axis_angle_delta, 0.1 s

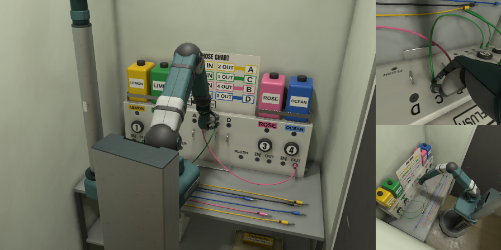R 703 83 250, 80 -36 -49, -17 64 -75, 1, tips 17 35 123, 16 59 125, 7 45 63. Base. Camera -812 -524 1072, 80 40 -45, 45 -89 1

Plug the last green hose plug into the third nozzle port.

position: 0.1 -0.1 0.1; rotation: -0.15 -0.99 -0.08 0.3; gripper: 0.0; thumb: 0.1 1.3 -0.4; index: 0.2 -1.4 -0.5; middle: 0.0 0.0 0.0
base: 0.0 0.0 0.0
